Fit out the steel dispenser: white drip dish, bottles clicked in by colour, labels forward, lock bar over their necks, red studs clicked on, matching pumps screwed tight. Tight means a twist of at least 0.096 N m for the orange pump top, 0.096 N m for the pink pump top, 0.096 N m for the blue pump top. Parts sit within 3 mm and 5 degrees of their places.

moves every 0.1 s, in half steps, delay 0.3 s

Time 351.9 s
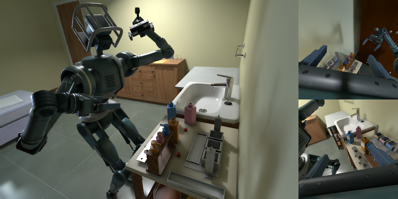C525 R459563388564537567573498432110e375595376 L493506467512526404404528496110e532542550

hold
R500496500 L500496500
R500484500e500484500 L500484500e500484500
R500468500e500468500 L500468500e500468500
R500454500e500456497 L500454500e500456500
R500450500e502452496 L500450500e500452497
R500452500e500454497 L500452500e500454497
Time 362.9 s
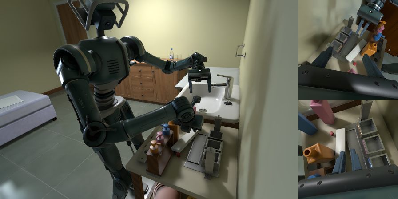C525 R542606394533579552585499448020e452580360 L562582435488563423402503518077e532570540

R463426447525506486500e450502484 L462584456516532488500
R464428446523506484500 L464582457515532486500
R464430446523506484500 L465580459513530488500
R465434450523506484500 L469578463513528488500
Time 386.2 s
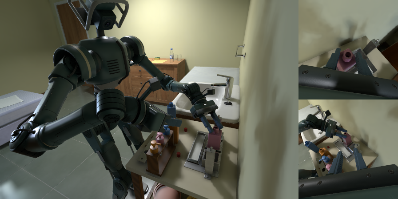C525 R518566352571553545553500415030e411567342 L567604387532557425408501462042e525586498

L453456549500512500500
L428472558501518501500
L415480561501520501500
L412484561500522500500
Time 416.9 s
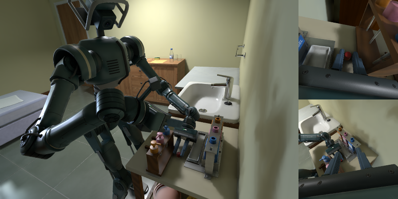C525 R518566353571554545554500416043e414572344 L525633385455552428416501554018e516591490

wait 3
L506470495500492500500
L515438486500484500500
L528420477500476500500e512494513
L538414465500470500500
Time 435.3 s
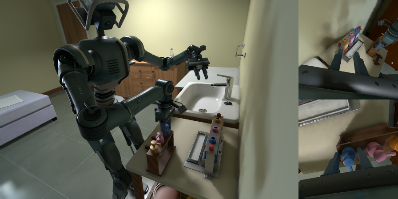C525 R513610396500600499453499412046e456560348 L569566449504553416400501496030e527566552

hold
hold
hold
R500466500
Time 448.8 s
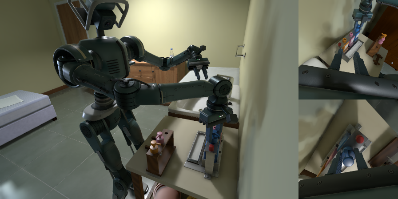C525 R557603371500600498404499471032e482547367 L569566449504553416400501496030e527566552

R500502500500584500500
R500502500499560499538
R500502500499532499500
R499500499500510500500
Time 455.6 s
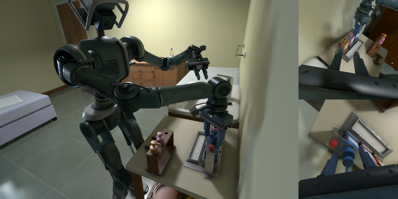C525 R556604371500600498459502591061e481550367 L569566449504553416400501496030e527566552

R500498500
R500488500
R500480500500492500500
R500484500500454500500
R500494500500414500500
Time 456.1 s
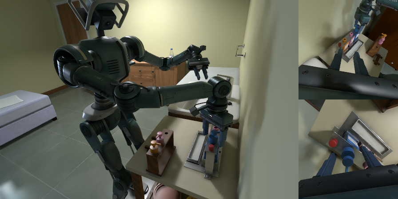C525 R556603371500600498459502591070e481549367 L569566449504553416400501496030e527566552

R500498500500396500500
R500500500499392501500
R500500500499392501500
R500500500501392501500
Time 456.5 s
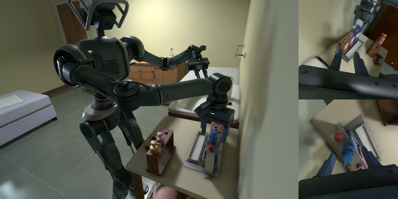C525 R556601371500600498424502565070e481548366 L569566449504553416400501496030e527566552

R500500500501390501500
R500500500500390500500
R501500501500392500500
R500500500500392500500
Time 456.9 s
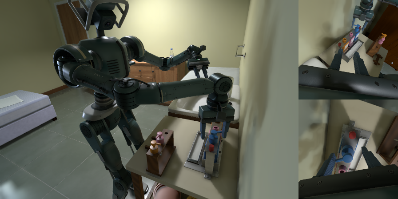C525 R556601371500600498402499479070e482546366 L569566449504553416400501496030e527566552

R500500500500392500500
R501500499500392500500
R500500500500390500500
R500500500500390500500
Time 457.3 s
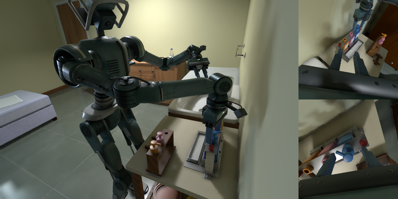C525 R556601371500600498440498420070e482545366 L569566449504553416400501496030e527566552

R500500500500392500500
R500500500500392500500
R500500500500390500500
R500500500500392500500
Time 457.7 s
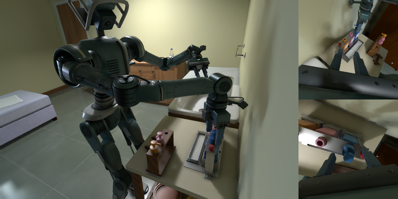C525 R556601371500600498527498404070e482543365 L569566449504553416400501496030e527566552

R500500500500392500500
R500500500500392500500
R500500500499392501500
R500500500499392501500
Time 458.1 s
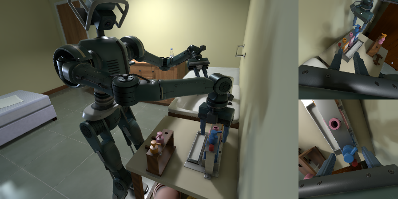C525 R556601371500600498584499445070e481543365 L569566449504553416400501496030e527566552

R500500500501392501500
R500500500501390501500
R500500500500390500500
R500500500500392500500
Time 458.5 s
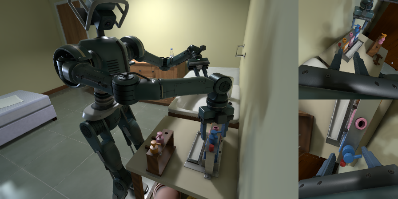C525 R556601371500600498597500523070e482542365 L569566449504553416400501496030e527566552

R500500500500392500500
R500500500500398500500
R500500500500436500500
R500500500500478500500
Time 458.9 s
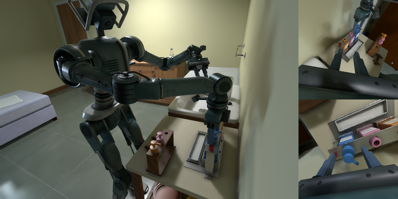C525 R556601371500600498550501587070e482541365 L569566449504553416400501496030e527566552

hold
R500500500500500500476
hold
hold
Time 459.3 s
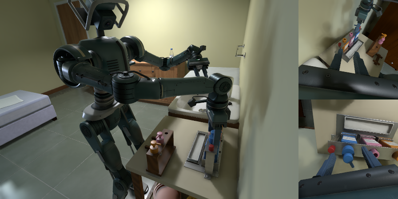C525 R556601371500600498513502599070e482541365 L569566449504553416400501496030e527566552

hold
hold
hold
R500502500500500500494
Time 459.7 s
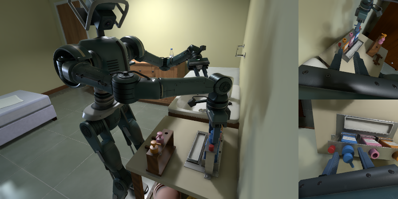C525 R556601371500600498513502599046e482541365 L569566449504553416400501496030e527566552

R500512500
R500520500500500500482
R500516500
hold
hold
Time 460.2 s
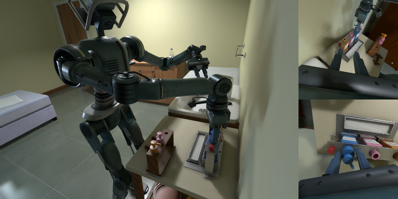C525 R556602371500600498513501599036e482541365 L569566449504553416400501496030e527566552

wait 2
R500508500500544500500
R500508500500588500500
R500508500500606500500
R500508500500606500500
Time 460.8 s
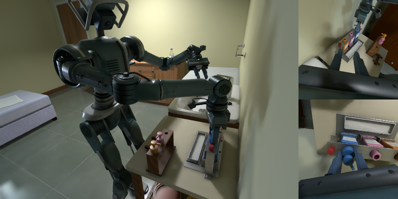C525 R556603371501600498513502599032e482542365 L569566449504553416400502496030e527566552

R500508500500608500500e501516504
R500508500500608500500e500512503
R500508500500606500500e496508501
R500508500500608500500
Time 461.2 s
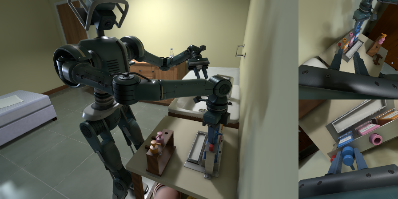C525 R557603371500600498581501559032e482543366 L569566449504553416400501496030e527566552

R499508499500608500500
R499508499500606500500
R497508500500608500500
R497508500500608500500
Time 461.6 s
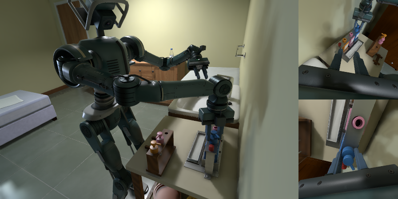C525 R557603371500600498599500483032e482544366 L569566449504553416400502496030e527566552

R497508500500608500500
R497508500500608500500
R497508500500608500500
R496508501500606500500
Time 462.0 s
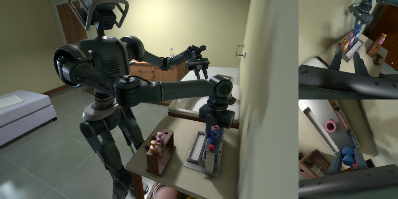C525 R557603371500600498565499424032e482544366 L569566449504553416400501496030e527566552

R496508501500606500500
R496508501500608500500
R496508501501608501500
R496508501501600501500
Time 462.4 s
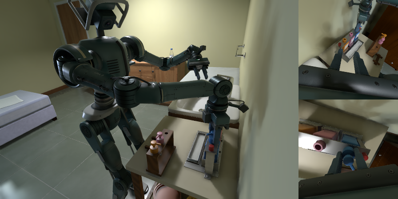C525 R557603371501600498481498402032e481545366 L569566449504553416400501496030e527566552

R497508503501564501500
R499508501501526501500
hold
hold
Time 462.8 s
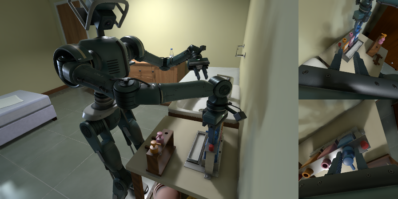C525 R557603371501600498421499439033e481546366 L569566449504553416400501496030e527566552

R497508500499504501514
hold
R500504500
hold
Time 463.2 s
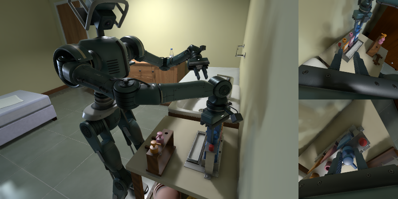C525 R557603371501600498418499442032e481546366 L569566449504553416400502496030e527566552

hold
hold
R500468500
R500438500500498500500
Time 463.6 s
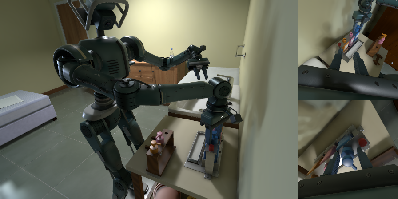C525 R556604371500600498417499444046e481547366 L569566449504553416400501496030e527566552

R493432495496490496500
R486446491490480493534
R482462484488474490500e469494460
R478474482486470488500
